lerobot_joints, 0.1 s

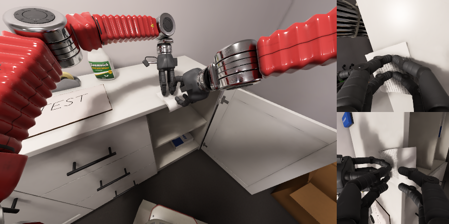R joints 149 18 -123 119 64 -31 -100, 552 80 872, 53 52 -67, -48 -47 -74, 20, tips 19 -18 146, 18 18 147, -18 18 146, -18 -18 147. L joints 125 26 -108 69 -49 97 68, 592 141 837, -36 -18 -91, 81 42 -41, 0, tips 19 5 146, 18 -8 147, -18 -7 146, -18 7 146. Torso joints 198. Head 16 44. Camera 190 23 1119, 69 20 -70, 28 -96 0
{"right_j1.pos": 148.9, "right_j2.pos": 17.5, "right_j3.pos": -122.5, "right_j4.pos": 119.3, "right_j5.pos": 64.0, "right_j6.pos": -30.8, "right_j7.pos": -100.0, "right_grip.pos": 16, "right_thumb_x.pos": 18.6, "right_thumb_y.pos": -17.8, "right_thumb_z.pos": 146.4, "right_index_x.pos": 18.4, "right_index_y.pos": 17.8, "right_index_z.pos": 146.7, "right_middle_x.pos": -18.4, "right_middle_y.pos": 18.3, "right_middle_z.pos": 146.2, "right_ring_x.pos": -18.4, "right_ring_y.pos": -17.9, "right_ring_z.pos": 146.8, "left_j1.pos": 124.8, "left_j2.pos": 25.9, "left_j3.pos": -108.2, "left_j4.pos": 68.7, "left_j5.pos": -48.8, "left_j6.pos": 97.0, "left_j7.pos": 67.6, "left_grip.pos": 0, "left_thumb_x.pos": 18.6, "left_thumb_y.pos": 5.3, "left_thumb_z.pos": 146.1, "left_index_x.pos": 18.4, "left_index_y.pos": -8.1, "left_index_z.pos": 147.0, "left_middle_x.pos": -18.4, "left_middle_y.pos": -7.3, "left_middle_z.pos": 146.4, "left_ring_x.pos": -18.4, "left_ring_y.pos": 7.1, "left_ring_z.pos": 146.1, "t1.pos": 197.5, "pan.pos": 16.0, "tilt.pos": 44.1}

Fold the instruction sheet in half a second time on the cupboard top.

{"right_j1.pos": 147.7, "right_j2.pos": 16.8, "right_j3.pos": -122.4, "right_j4.pos": 118.2, "right_j5.pos": 62.9, "right_j6.pos": -30.8, "right_j7.pos": -99.6, "right_grip.pos": 16, "right_thumb_x.pos": 18.6, "right_thumb_y.pos": -18.4, "right_thumb_z.pos": 146.4, "right_index_x.pos": 18.4, "right_index_y.pos": 17.9, "right_index_z.pos": 146.7, "right_middle_x.pos": -18.4, "right_middle_y.pos": 18.4, "right_middle_z.pos": 146.1, "right_ring_x.pos": -18.4, "right_ring_y.pos": -17.8, "right_ring_z.pos": 146.9, "left_j1.pos": 124.5, "left_j2.pos": 25.2, "left_j3.pos": -108.0, "left_j4.pos": 68.0, "left_j5.pos": -49.3, "left_j6.pos": 98.1, "left_j7.pos": 64.8, "left_grip.pos": 0, "left_thumb_x.pos": 18.4, "left_thumb_y.pos": 6.8, "left_thumb_z.pos": 146.6, "left_index_x.pos": 18.4, "left_index_y.pos": -6.3, "left_index_z.pos": 146.4, "left_middle_x.pos": -18.4, "left_middle_y.pos": -6.3, "left_middle_z.pos": 145.6, "left_ring_x.pos": -18.4, "left_ring_y.pos": 6.4, "left_ring_z.pos": 145.8, "t1.pos": 197.3, "pan.pos": 16.0, "tilt.pos": 44.1}
